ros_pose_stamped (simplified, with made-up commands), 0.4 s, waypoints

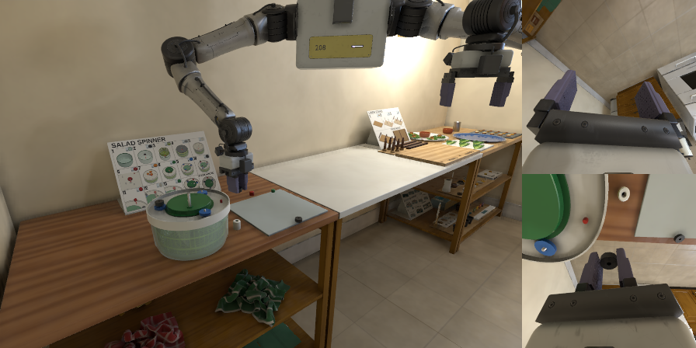R 398 -300 187, 0 0 -100, -86 51 -1, 25. L 445 270 445, 0 0 -100, 0 100 0, 94. Base. Camera 1171 -84 498, -93 -17 -32, -18 98 -1
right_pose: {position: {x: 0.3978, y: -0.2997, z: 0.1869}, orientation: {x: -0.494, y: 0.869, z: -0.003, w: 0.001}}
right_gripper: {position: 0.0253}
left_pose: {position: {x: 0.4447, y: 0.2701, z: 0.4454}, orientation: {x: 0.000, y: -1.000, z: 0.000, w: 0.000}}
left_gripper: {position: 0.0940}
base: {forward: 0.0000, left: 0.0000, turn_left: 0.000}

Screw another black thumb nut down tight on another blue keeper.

right_pose: {position: {x: 0.4647, y: -0.3591, z: 0.1958}, orientation: {x: -0.565, y: 0.825, z: -0.005, w: 0.001}}
right_gripper: {position: 0.0008}
left_pose: {position: {x: 0.4449, y: 0.2701, z: 0.4452}, orientation: {x: 0.000, y: -1.000, z: 0.000, w: 0.000}}
base: {forward: -0.0001, left: 0.0001, turn_left: 0.000}
